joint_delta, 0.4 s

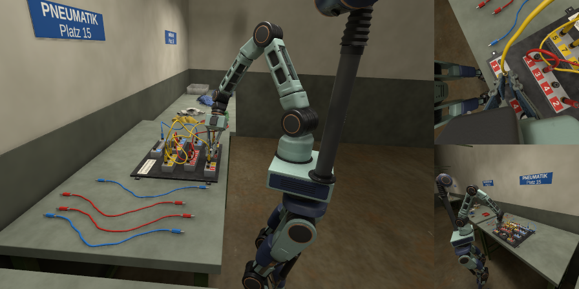R joints 28 28 9 120 30 51 -137, 402 -5 975, -5 50 -86, 100 8 -2, 11. Torso joints 416. Base. Camera -15 942 1445, 35 -86 -38, -92 -39 4

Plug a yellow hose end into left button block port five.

R493525501503499464497489 B500500500
